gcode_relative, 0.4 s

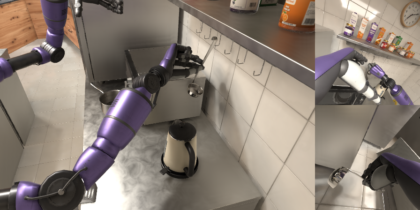R 1162 121 382, 99 1 -13, 2 96 27, 0, tips 27 69 218, 42 92 220, 11 93 219, -18 75 98, -39 73 89. L 732 364 618, 21 -85 -49, -98 -16 -14, 168, tips 26 18 216, 37 -182 218, 7 -183 219, -22 -184 213, -49 -181 180. Camera 728 -747 829, 20 78 -59, 97 -25 0

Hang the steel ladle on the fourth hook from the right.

T1 G91 G1 X12.1 Y-0.3 Z-6.5 A-0.3 B-1.2 C-1.2 S0.0
